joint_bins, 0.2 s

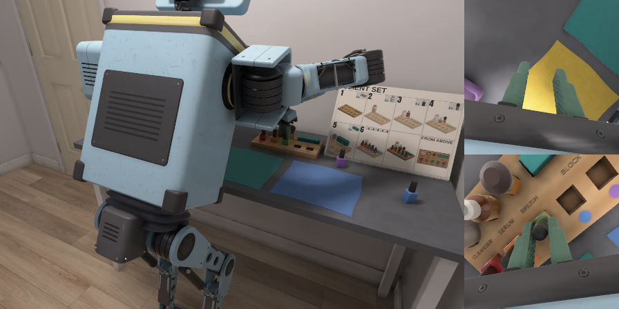R joints -54 135 64 126 66 -78 115, 451 -224 865, 27 -16 -95, -50 -86 0, 17. L joints 114 53 -77 140 89 -77 22, 366 124 995, 16 -36 -92, -91 -41 0, 31. Torso joints 407. Base. Camera -608 -497 1314, 80 39 -45, 44 -90 1

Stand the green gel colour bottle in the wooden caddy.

128 128 128 128 128 128 128 24 128 128 128 128 128 128 128 72 128 128 128 128
